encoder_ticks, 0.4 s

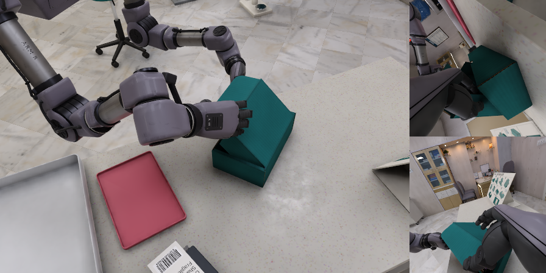R joints 26 8 103 61 -92 19, 547 -116 982, -29 72 -64, 93 37 0, 74, tips 15 2 125, 25 91 125, 5 91 125, -15 92 122, -37 91 108. L joints 4 -4 98 73 -51 -160, 584 73 863, 98 -20 -5, 20 98 -1, 0, tips 16 -42 122, 21 -55 124, 5 -55 125, -11 -54 121, -30 -54 110. Torso joints 430. Base. Camera 775 -590 1487, -34 56 -75, 89 45 -6
2349,2139,3218,2740,996,2261,74,15,2,125,25,91,125,5,91,125,-15,92,122,-37,91,108,2093,2002,3165,2879,1470,224,0,16,-42,122,21,-55,124,5,-55,125,-11,-54,121,-30,-54,110,430,0,0,2048

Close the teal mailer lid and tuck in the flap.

2320,2037,3190,2645,1046,2290,74,15,2,125,25,92,125,5,91,125,-15,91,122,-38,91,108,2094,2002,3163,2881,1470,223,0,16,-43,122,21,-55,124,5,-55,124,-11,-54,122,-30,-54,110,430,0,0,2048
